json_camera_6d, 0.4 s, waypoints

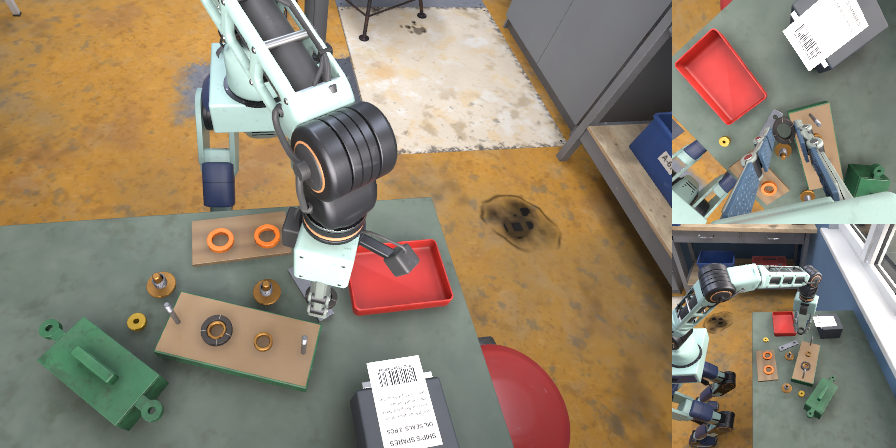R -19 93 576, -9 54 83, -21 81 -55, 37. Base. Camera 660, 9 -54 -84
{"arm": {"position": [-0.019, 0.093, 0.576], "rotation": [0.974, 0.221, -0.041, -0.207, 0.809, -0.550], "gripper": 0.037}, "base": [0.000, 0.000, 0.000]}

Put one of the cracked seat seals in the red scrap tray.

{"arm": {"position": [0.103, 0.067, 0.659], "rotation": [0.974, 0.220, -0.043, -0.207, 0.811, -0.547], "gripper": 0.036}, "base": [0.000, 0.000, 0.000]}
